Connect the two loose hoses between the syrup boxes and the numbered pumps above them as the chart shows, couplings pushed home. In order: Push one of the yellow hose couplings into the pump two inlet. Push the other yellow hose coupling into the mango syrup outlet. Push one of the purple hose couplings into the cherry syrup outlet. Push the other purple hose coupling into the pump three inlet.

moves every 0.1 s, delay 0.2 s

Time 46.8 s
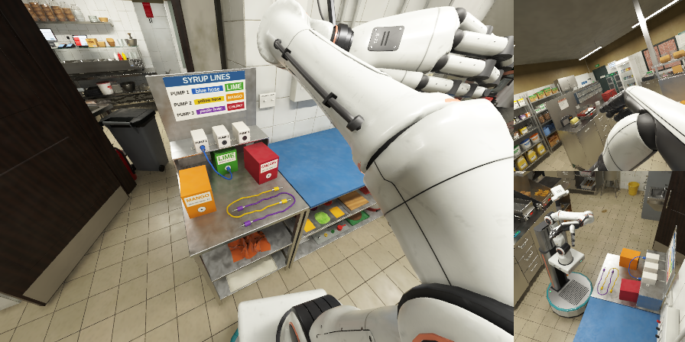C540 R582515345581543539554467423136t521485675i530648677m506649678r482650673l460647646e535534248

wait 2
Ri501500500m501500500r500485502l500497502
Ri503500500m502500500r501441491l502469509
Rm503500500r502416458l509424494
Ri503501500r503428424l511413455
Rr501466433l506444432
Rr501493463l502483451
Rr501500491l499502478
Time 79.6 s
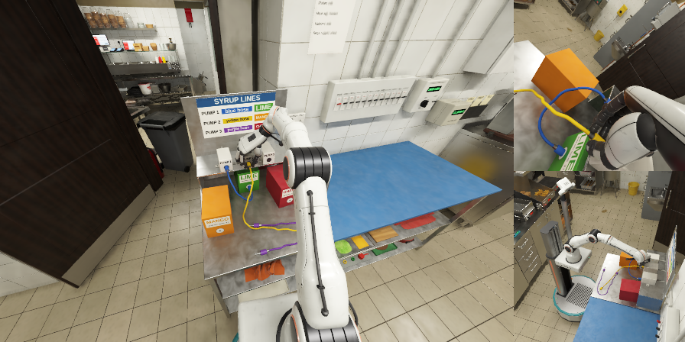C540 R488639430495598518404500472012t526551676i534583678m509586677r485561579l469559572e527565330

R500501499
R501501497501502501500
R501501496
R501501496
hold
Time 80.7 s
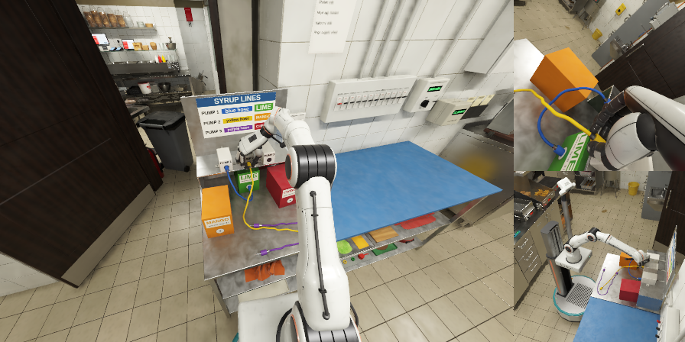C540 R489640428495598520403500474014t523550676i533584677m509587676r485560581l469558575e528561327

R501495498t499486501i500511501m500508501r500500503l501500502
R504487492499499500500t500497500r500500503l501500502
R509481485500499500500i500501500r500500503l501500502
R518482477504499501500r500500503l500500502
R526488470509499501500r500500503l501500502
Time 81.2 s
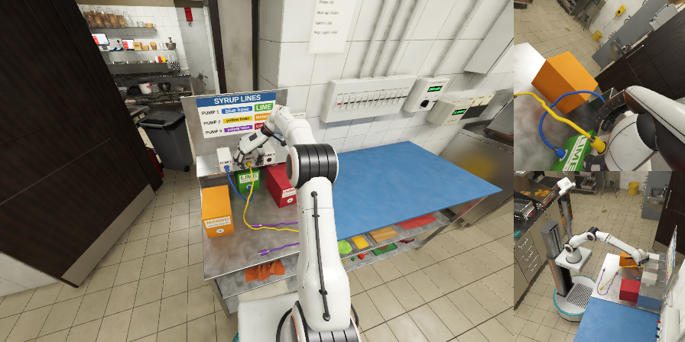C540 R490636426494598519404500473058t521527677i534605678m509606678r486558590l469556582e529560325

R533497466511499501500
R538506464511499500500r500499502
R540514465509500499500
R540518466505500497500
R539521469500499496500
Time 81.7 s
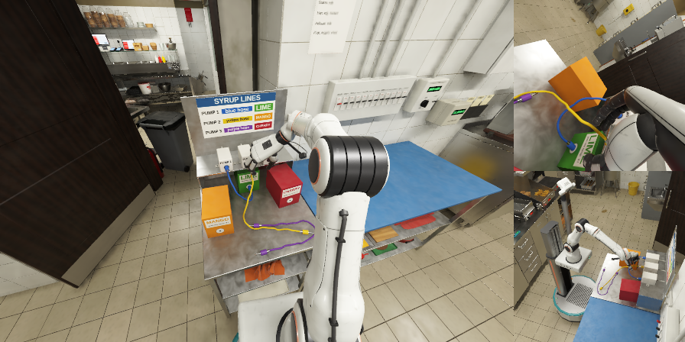C540 R506634410493593537404504472057t521528677i534605678m509606678r486558593l470556584e534544304

R538523471495499496500
R537526474490499496500
R536529476486499496500
R534531478483499497500
R532531481481499498500
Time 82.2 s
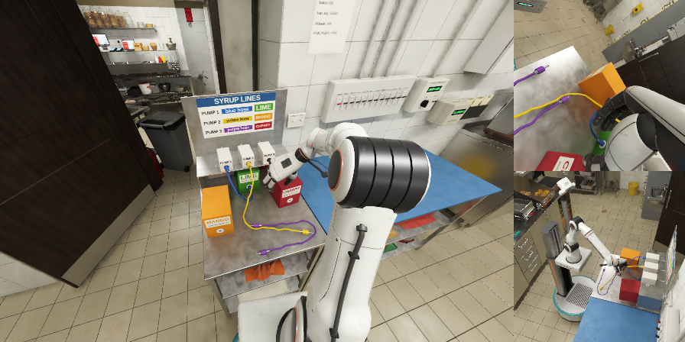C540 R526647394497595532405507471057t521528677i534605678m509606678r486557594l470556584e538539295

R529532485480500498500
R527533487479500498500
R524534489480499499500
R522536490482499499500
R518536492485499499500
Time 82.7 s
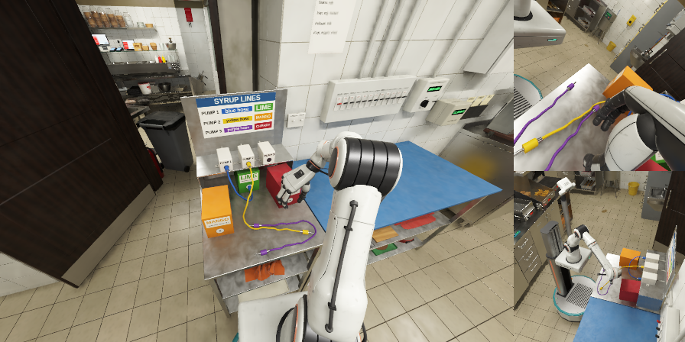C540 R542664383498600499405498468057t521528677i534605678m509606678r486557594l470556584e546549310

R512531494
R505521497497500499500
hold
R500500499
R500499499
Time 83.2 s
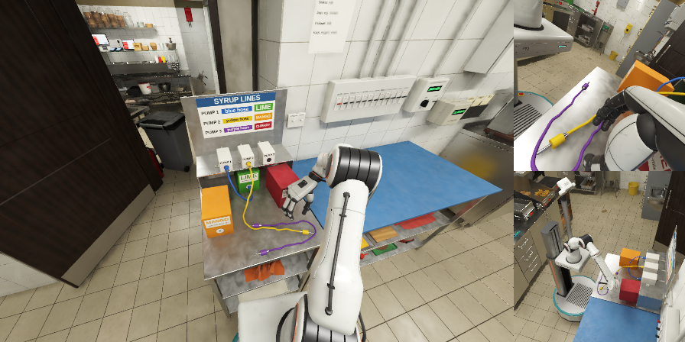C540 R549680379498598481406492468057t521528677i534605678m509606678r486557594l470556584e552562324

hold
hold
hold
R499499499
hold
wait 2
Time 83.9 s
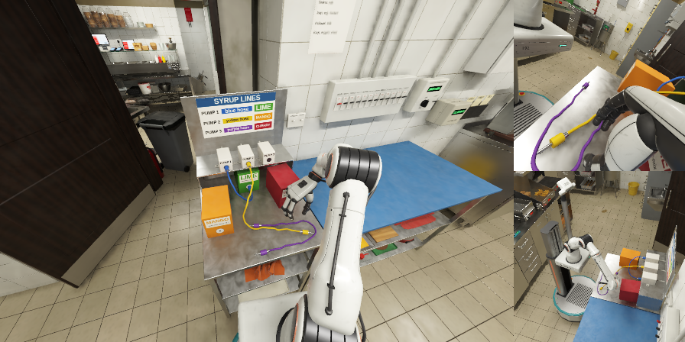C540 R549679379499598481406493468057t521528677i534605678m509606678r486557594l470556584e552562324

B499498502
B497493509
R500499499 B495485519
B492476529
B489468539
B487460548
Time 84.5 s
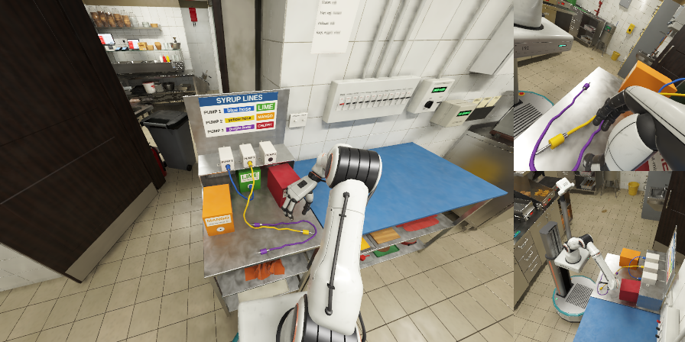C540 R549679379499598481406493468057t521528677i534605678m509606678r486557594l470556584e553562324

B485454556
B484449562
B483443569
B482439573
B481436578
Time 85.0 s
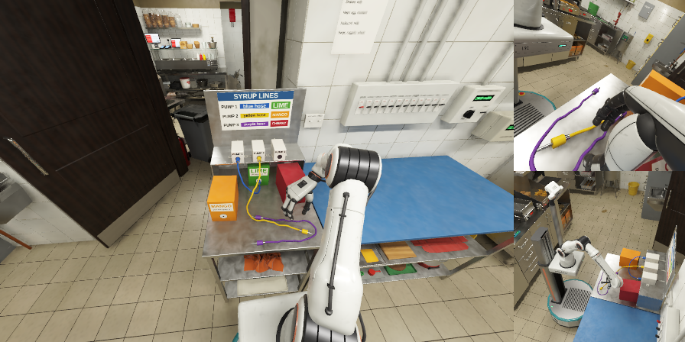C540 R549679379499598481406493468057t521528677i534605678m509606678r486557594l470556584e553562324

B481434580
B481434580
B481435580
B482436578
B482438574
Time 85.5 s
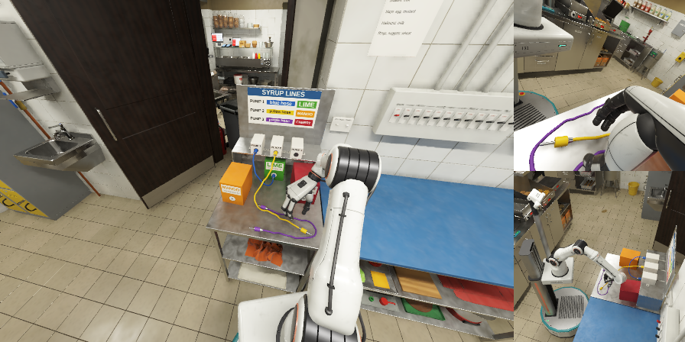C540 R549679379499598481406493468057t521528677i534605678m509606678r486557594l470556584e552562325

B483441571
B484446567
B485453558
B487459551
B489465543
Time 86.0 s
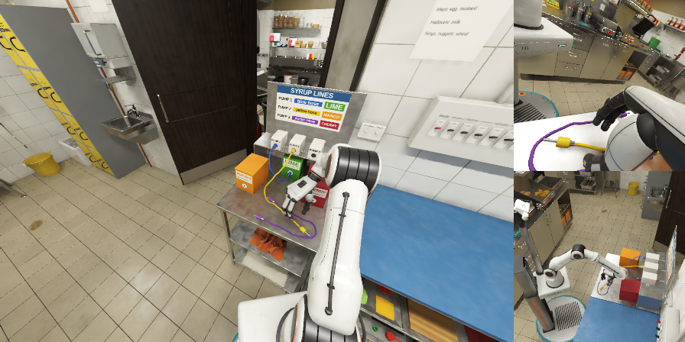C540 R548679379499598481406493468057t521528677i534605678m509606678r486557594l470556584e552562325

B491473533
B493481524
B496490513
hold
hold
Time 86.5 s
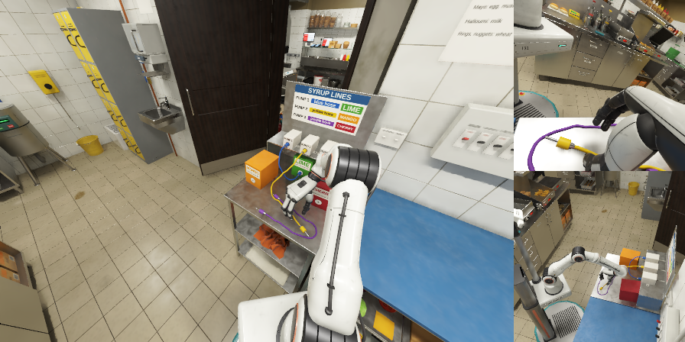C540 R548679379499598481406493468057t521528677i534605678m509606678r486557594l470556584e551562325

hold
hold
R505503492t500502500i500498500m500498500
R509508486t500508500i500492500m500492500
R511511483t500512500i500488500m500488500
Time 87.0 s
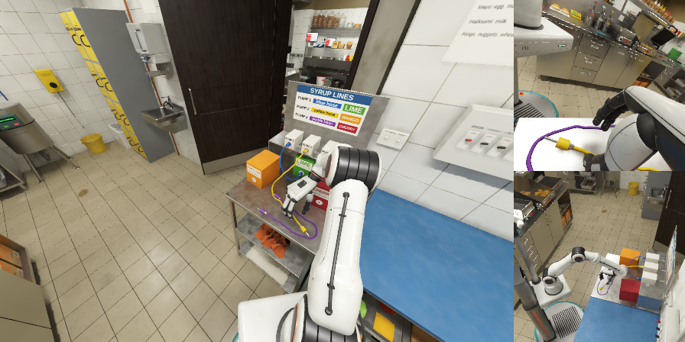C540 R549679379499598481406493468057t521528677i534605678m509606678r486557594l470556584e552562324

R510511485501500500500t500512500i500488500m500488500
R509512486t500502499i500498499m500499499
R507513488501500500500t500507498i499496499m500496498r500500497l500500498
R505514491t500502500i500498500m500497500r501500500l500499500
R504514494t500503500i500497500m500497500r500500499
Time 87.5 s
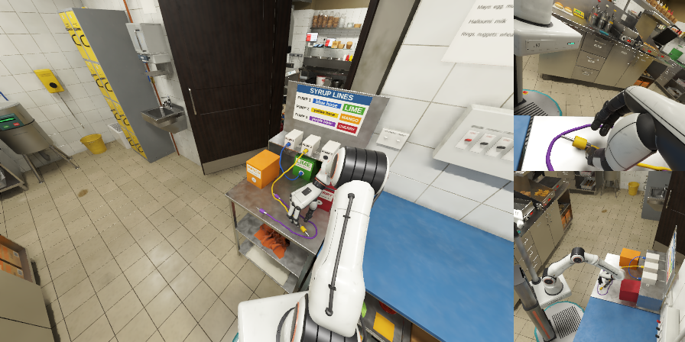C540 R554685372499598482406493468032t522540677i534592678m509593678r486557594l470556584e555561322

R502513496t501507498i500495499m500496499r500501497l501500498
R500511497t500498500i500501500m500501500r500500501l500500501
R499506498t500504500i500498500m500497500r499500500l500501499
R500502499t499495502i500502501m500501501r500499503l500500502
Rt499498501i500499500m500500501r500500501
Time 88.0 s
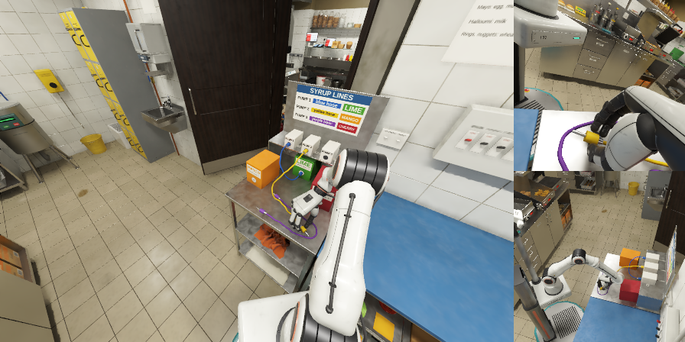C540 R555693369499598482406493468022t522546674i534589677m509589676r486558591l470556583e557564324

Rt500506499i499495499m500496499r500501497l501500498
Rt500512497i499492498m499493498r500500496l501501496
Rt500513497i499492498m499492498r500500496
R499502499t500512496i499492498r500500496l501501496
Rt500512496m500495498r500500496
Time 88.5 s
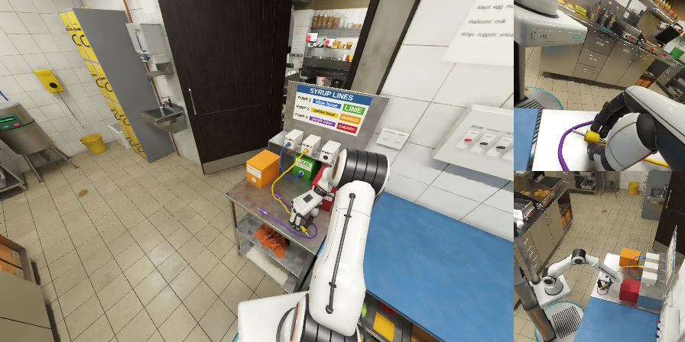C540 R556693369499599483406494468016t523549675i533587677m509586676r486558591l470556582e557564324

Rm500494498r500501496l501501497
Rr500501496l500501497
Rr500501496l500501497
hold
Rt500513496r499501497l500501497
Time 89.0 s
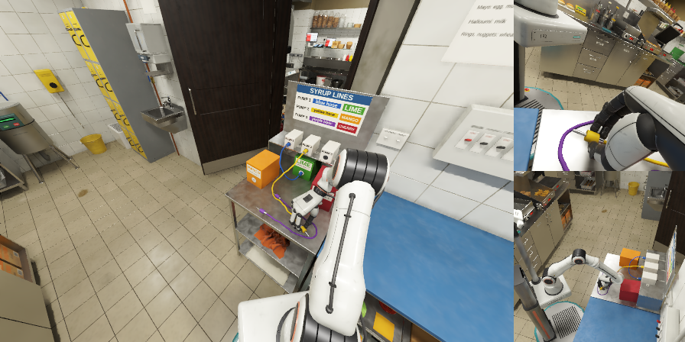C540 R556693369499599483406494468014t523550675i533586677m509584676r486558585l470558577e557564324

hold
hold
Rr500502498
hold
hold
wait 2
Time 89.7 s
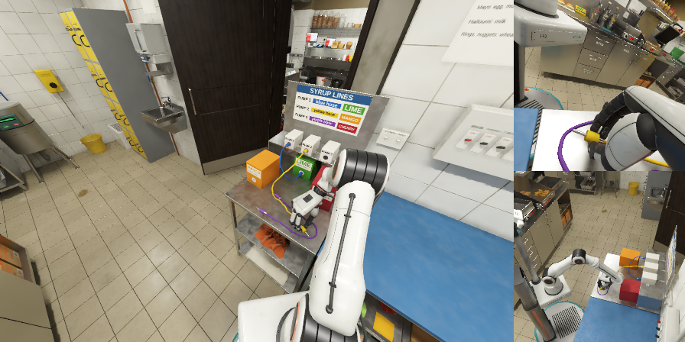C540 R555693369499599483406494468014t523549675i533586677m509584676r486560580l469559573e557564324

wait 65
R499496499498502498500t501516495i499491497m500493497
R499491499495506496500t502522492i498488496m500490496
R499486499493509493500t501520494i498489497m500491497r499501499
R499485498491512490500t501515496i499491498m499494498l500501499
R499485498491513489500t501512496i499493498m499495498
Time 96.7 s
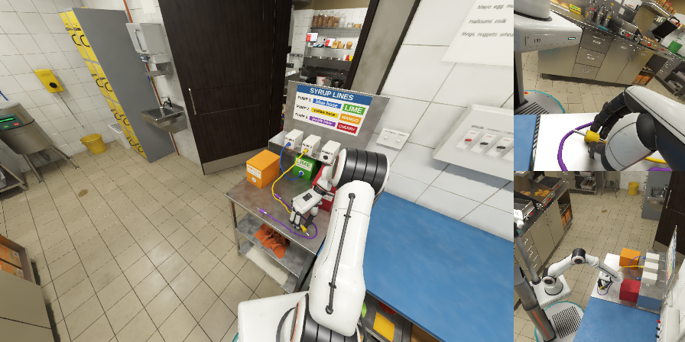C540 R556691369502598478404496474014t523550675i533586677m509584676r486560580l469559573e556563324

R499485497493514490500t500506499i500495499m500497500
R499484496495514490500t498484505i501506502m501507504r500499504l501498504
R500489496497509494500t498489505i501502502m501503504r501496515l502495513
R500495498499503498500t499493504i501501502m500501503
Rt500501502l501498508
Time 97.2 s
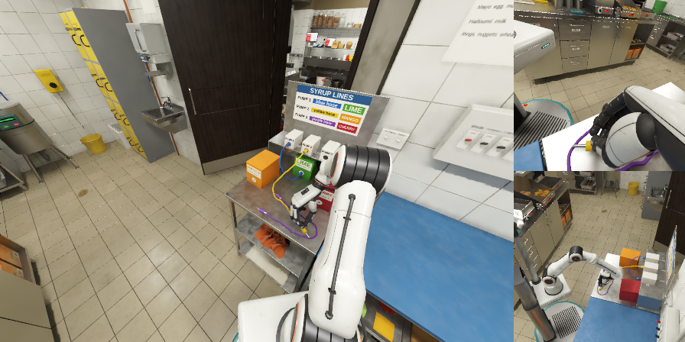C540 R556683367513592463401513497001t522558674i533580677m509580676r485560581l469559574e553558320

Rt500504500i500496500m500495500
R500499499500500500500t500504500i500495500m500495500
Rt500495500i500504500m500505500
R499498501501499501500t500488500i500511500m500513500
R498498503501498501500t500483500i500517500m500519500
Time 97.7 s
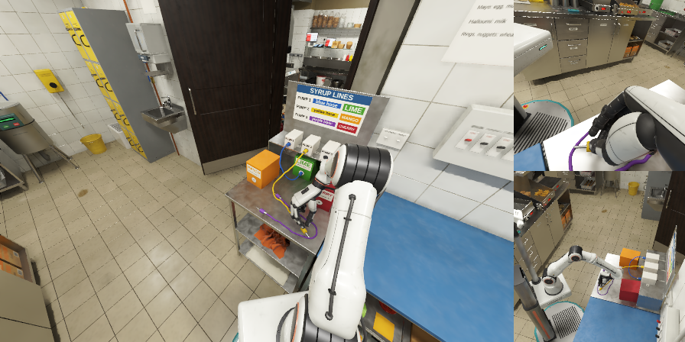C540 R556682366513591462401513498000t521557676i534577678m509575678r486557594l470555585e553558319

R498498502501498501500t500482500i500518500m500519500
R499499501502498502500t500482500i500518500m500518500
R499498500502498502500i500512500
R499498500501498502500m500506500
R499499501501497502500
